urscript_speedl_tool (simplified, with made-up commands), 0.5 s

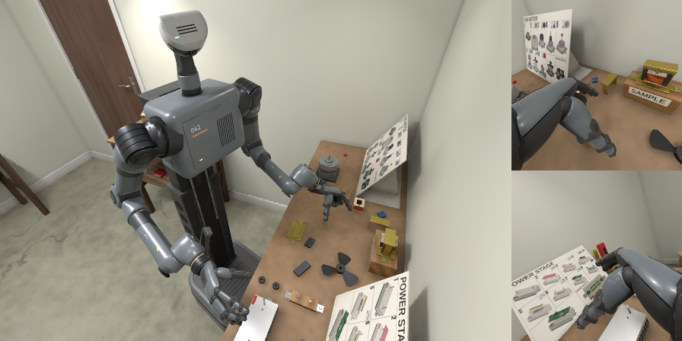R -80 686 333, 91 39 -15, -6 -22 -97, 96, tips 17 -13 122, 29 106 123, 6 107 125, -18 107 121. L 267 789 694, 19 88 -43, -88 -4 -47, 68, tips 17 11 122, 29 -104 124, 6 -44 75, -13 -40 66. Base. Camera 897, -5 62 78, 100 7 0

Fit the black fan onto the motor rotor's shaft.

right: speedl(in_tool([0.000, 0.000, 0.000, 0.00, 0.00, 0.00]), a=5)
right: rq_move(0)
right: set_thumb([0.000, 0.000, 0.000])
right: set_index([0.000, 0.000, 0.000])
right: set_middle([0.000, 0.000, 0.000])
right: set_ring([0.000, 0.000, 0.000])
left: speedl(in_tool([0.116, 0.160, 0.132, -0.20, 0.00, 0.33]), a=5)
left: rq_move(73)
left: set_thumb([0.000, 0.000, 0.000])
left: set_index([0.000, 0.000, 0.000])
left: set_middle([0.000, 0.000, 0.000])
left: set_ring([0.000, 0.000, 0.000])
set_base([0.000, 0.000, 0.000])
